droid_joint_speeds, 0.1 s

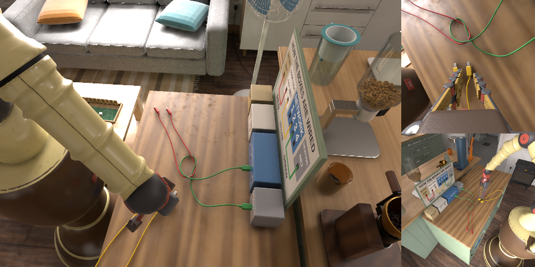R joints 23 17 30 101 24 43 -102, 502 -118 49, -2 31 -95, 86 -48 -18, 27. Torso joints 234. Base. Camera 635 -382 768, -6 58 -81, 100 9 -1

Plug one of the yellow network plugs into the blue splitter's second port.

[0.00, 0.00, 0.00, 0.00, 0.00, 0.00, 0.00, 0.79, 0.000, 0.000, 0.000, 0.00]
